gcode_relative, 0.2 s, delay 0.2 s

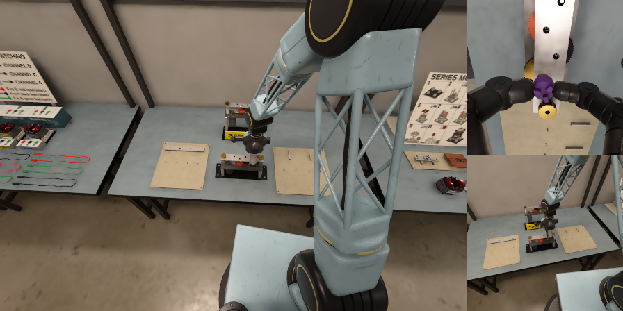R 541 219 1021, 3 1 -100, 99 12 3, 17, tips 0 -22 157, 30 94 176, 0 18 159, -30 97 176. Base. Camera 11 216 1790, 56 10 -82, 17 -99 0

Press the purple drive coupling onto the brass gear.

G91 G1 X0.0 Y-0.2 Z-7.9 A0.0 B0.0 C0.0 S1.9
